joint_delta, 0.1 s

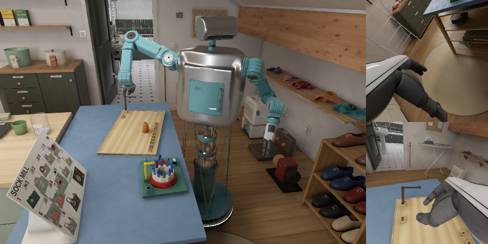R joints 38 116 -72 131 84 -97 -134, 71 -558 222, -12 -50 -85, -97 24 0, 13, tips 16 27 124, 15 67 126, 6 43 74. L joints -45 14 35 144 39 -73 -4, 192 366 89, -14 -3 -99, -99 -5 14, 96, tips 15 12 123, 21 -106 124, 4 -106 125. Torso joints 390. Base. Camera 1375 311 794, -84 -30 -45, -34 94 1

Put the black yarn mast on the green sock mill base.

R467601370541319652406501t500500500i500500500m500500500 L500500500500500500500500 B500500500
